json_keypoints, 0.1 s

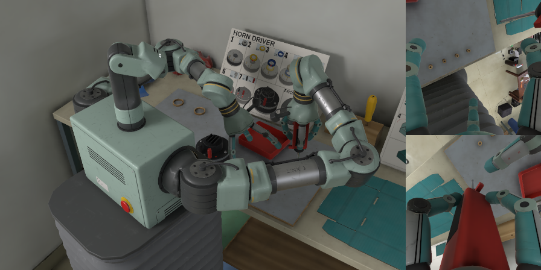R 465 -189 1051, 0 0 -100, 79 61 0, 41, tips 0 -27 145, 25 15 145, -26 14 145. L 392 -76 991, 19 -43 -88, 36 -80 47, 142, tips 0 82 147, 71 -41 147, -71 -41 147. Base. Camera -456 -785 1986, 51 57 -64, 71 -70 -5
{"right": {"points": [464.3, -189.6, 1171.0, 440.4, -208.2, 1050.9, 489.1, -170.8, 1051.1], "thumb": [0.0, -27.4, 144.5], "index": [25.5, 14.7, 145.0], "middle": [-25.5, 14.3, 145.0]}, "left": {"points": [368.6, -24.8, 1097.2, 421.3, -141.6, 1029.7, 362.6, -11.4, 953.2], "thumb": [0.0, 82.0, 146.6], "index": [71.1, -41.0, 146.5], "middle": [-71.1, -41.0, 146.5]}, "base": [0.0, 0.0, 0.000]}

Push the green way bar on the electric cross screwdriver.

{"right": {"points": [463.9, -189.6, 1172.1, 445.9, -203.8, 1052.0, 483.0, -175.3, 1052.2], "thumb": [0.0, -7.4, 135.6], "index": [-12.5, -0.4, 121.0], "middle": [12.5, -0.8, 121.0]}, "left": {"points": [370.4, -26.4, 1096.7, 423.1, -143.2, 1029.2, 364.4, -13.0, 952.6]}}
